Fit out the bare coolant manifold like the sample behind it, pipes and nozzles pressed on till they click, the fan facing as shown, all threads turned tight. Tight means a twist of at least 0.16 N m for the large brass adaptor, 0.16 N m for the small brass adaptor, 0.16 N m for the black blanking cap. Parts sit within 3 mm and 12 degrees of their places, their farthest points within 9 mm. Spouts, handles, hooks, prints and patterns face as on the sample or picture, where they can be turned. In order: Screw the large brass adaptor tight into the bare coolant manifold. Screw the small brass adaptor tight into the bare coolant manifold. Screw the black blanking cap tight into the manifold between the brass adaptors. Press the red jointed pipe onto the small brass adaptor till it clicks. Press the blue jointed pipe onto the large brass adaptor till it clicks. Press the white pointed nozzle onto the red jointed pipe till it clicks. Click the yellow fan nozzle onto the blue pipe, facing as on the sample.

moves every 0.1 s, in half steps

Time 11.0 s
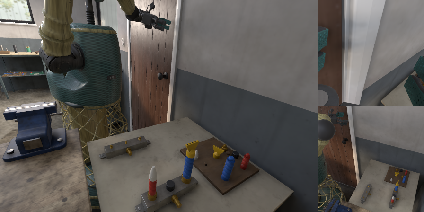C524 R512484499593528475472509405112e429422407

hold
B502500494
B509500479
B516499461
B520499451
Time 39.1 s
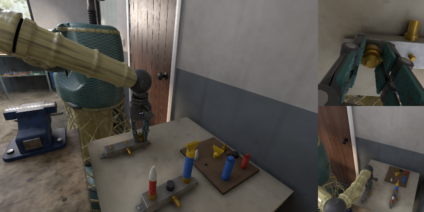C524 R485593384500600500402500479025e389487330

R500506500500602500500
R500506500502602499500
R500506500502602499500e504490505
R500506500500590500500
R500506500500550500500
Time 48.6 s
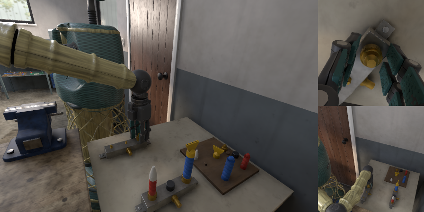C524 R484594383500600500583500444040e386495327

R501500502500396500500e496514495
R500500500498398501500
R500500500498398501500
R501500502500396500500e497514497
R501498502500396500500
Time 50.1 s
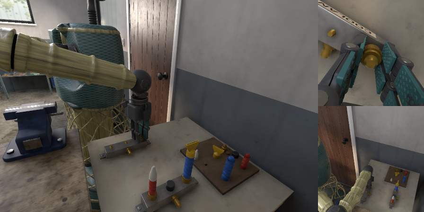C524 R485593384500600500572500570025e385499326

R500500500500504500500
R500500500500538500500e503504500
R500500500500580500500
R500500500500600500500
R500500500500604500500
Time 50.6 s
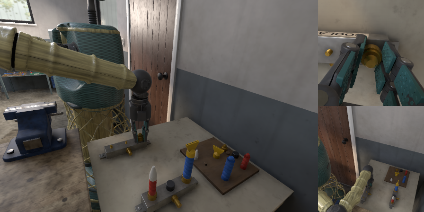C524 R485593384500600500596500527025e386498326

R500500500500604500500e501494502
R500500500500602500500
R500500500502602499500
R500500500500604500500
R498500501500604500500e501494502
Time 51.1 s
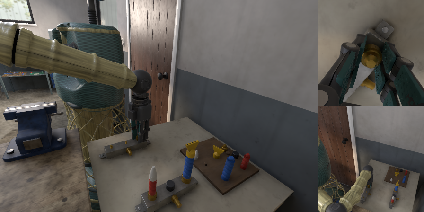C524 R485594384500600500569500428025e387495327

R498500501500602500500
R498500501500604500500
R498500501500604500500
R498500501500602500500e500492503
R498500501500602500500
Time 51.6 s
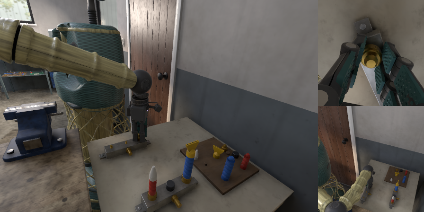C524 R485594384500600500479500402025e387492328

R498500501500604500500
R498500501500604500500e503488503
R498500501499604498500
R498500501499604498500
R498500501500604500500
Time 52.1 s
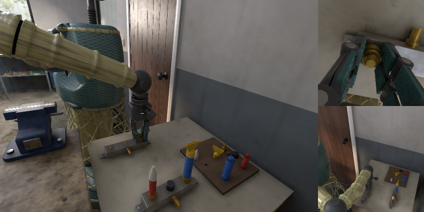C524 R485594384500600500407500464025e388488329

R498500501500604500500e501490504
R498500501500604500500
R498500501500602500500
R498500501500602500500
R498500501500600500500e504488505
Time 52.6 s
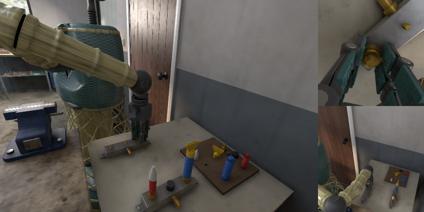C524 R485594384500600500418500557025e389484331

R498500501500566500500
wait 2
R498500501500500500500
hold
R498500501500500500515
hold
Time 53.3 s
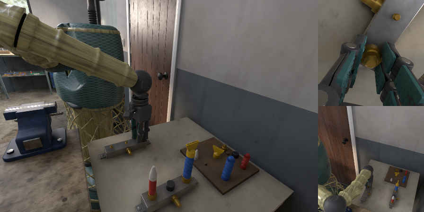C524 R484594384499600500431499572027e390483332

hold
hold
R502500499499494498500
R500500500500460500500
R501500502500420500500
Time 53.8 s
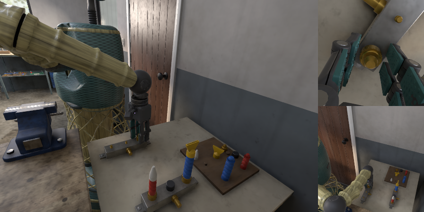C524 R484594383500600500422500563040e389483331

R501500502500400500500
R500500500500398500500e494520492
R500498500500396500500
R500498500500396500500
R501500502500398500500e494518492
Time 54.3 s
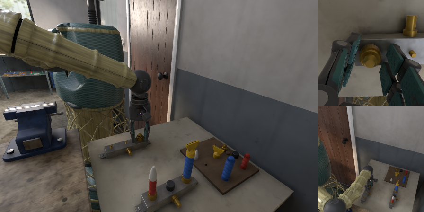C524 R484594383500600500402500481040e388487330

R501500502500398500500
R500500500498396501500
R498500501498396501500e495512494
R500500503500396500500
R500500500500398500500
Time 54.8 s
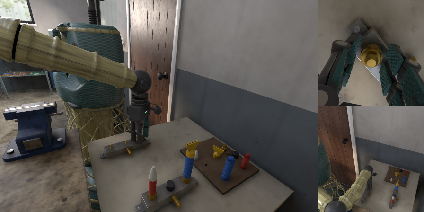C524 R484594384500600500470500405040e387492328

R500500500500396500500e496514495
R501500502500398500500
R500500500500396500500
R500500500498396501500e499516496
R501500502498396501500
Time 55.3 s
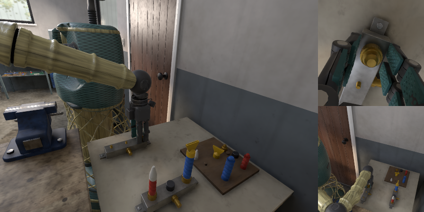C524 R484594383500600500555500416040e386495327

R501500502500396500500
R500498500500398500500
R498500501500398500500e499512498
R500500500500396500500
R500500500498396501500
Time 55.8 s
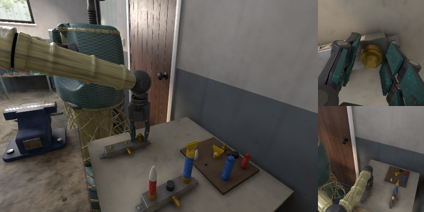C524 R484594384500600500600500509040e385498326

R500500500498398501500e500512497
R501500502500402500500
R500500500500436500500
R500498500500476500500
hold
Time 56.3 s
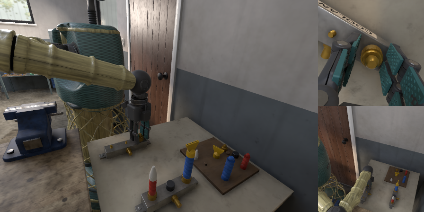C524 R484594383500600500572500569040e385499326

R501500502
hold
hold
R500500500500500500460
hold
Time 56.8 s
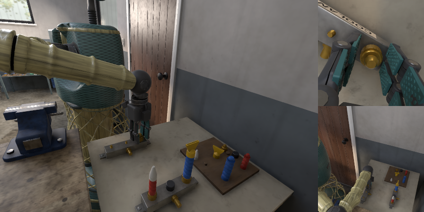C524 R484594383500600500572500569035e385499326

hold
hold
R500500500498520501500
R500500500498560501500
R500500500500592500500e501496502
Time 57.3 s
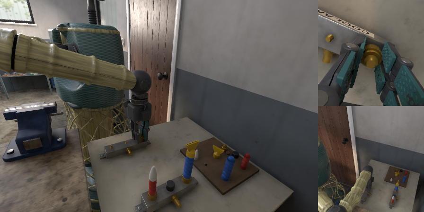C524 R485594384500600500585500553025e385499326

R500500500500604500500
R500500500500604500500
R500500500500602500500
R500500500500604500500e500496500
R500500500500604500500
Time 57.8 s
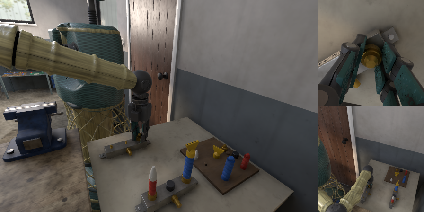C524 R485594384500600500591500459025e386496327

R498500501502604499500
R498500501500604500500
R498500501500604500500e498490501
R498500501500604500500
R498500501500604500500
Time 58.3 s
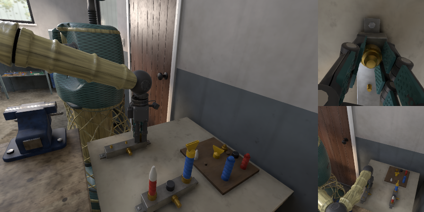C524 R485594384500600500517500401025e387494328

R498500501500604500500e500488503
R498500501500602500500
R498500501500604500500
R498500501500604500500e504488505
R498500501499602498500
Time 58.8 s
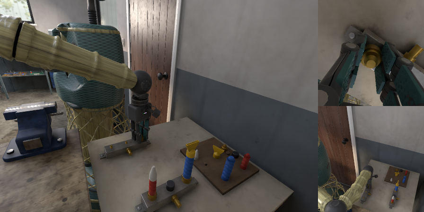C524 R485594384500600500427500432025e388490329

R498500501499604498500
R498500501500606500500e500488503
R500498500500588500500
R500500500500550500500
R500498503500522500500
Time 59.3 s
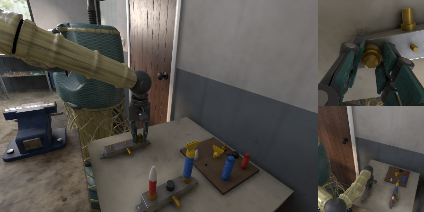C524 R485594384500600500400500499026e389487330

hold
hold
R498498501500540500500
R500498500500572500500
R500498500500552500500
